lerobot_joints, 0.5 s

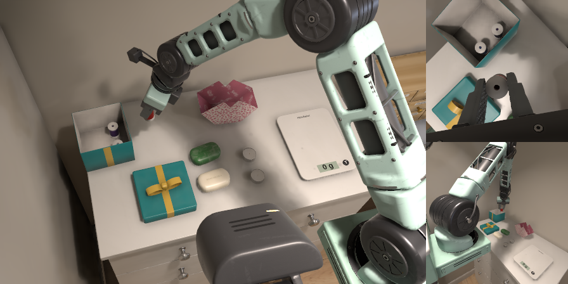R joints -18 44 17 99 -3 19 152, 718 218 191, 19 32 -93, 86 -51 0, 27. Torso joints 919. Camera 99 298 1016, 50 -21 -84, -28 -96 7
{"j1.pos": -18.3, "j2.pos": 44.4, "j3.pos": 17.0, "j4.pos": 98.6, "j5.pos": -2.5, "j6.pos": 19.5, "j7.pos": 151.7, "grip.pos": 24, "t1.pos": 918.6}

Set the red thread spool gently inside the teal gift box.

{"j1.pos": -30.2, "j2.pos": 57.5, "j3.pos": 13.0, "j4.pos": 70.3, "j5.pos": -2.1, "j6.pos": 32.8, "j7.pos": 154.0, "grip.pos": 19, "t1.pos": 918.6}
